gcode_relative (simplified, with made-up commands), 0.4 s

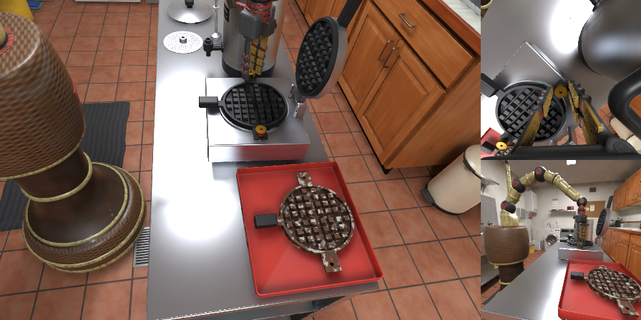R 702 -203 926, 1 0 -100, 86 51 1, 36. Camera 361 -826 1445, 29 51 -81, 92 -39 8

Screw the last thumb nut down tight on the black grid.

G91 G1 X0.9 Y0.1 Z0.3 A-0.5 B-0.3 C51.1 S36.2
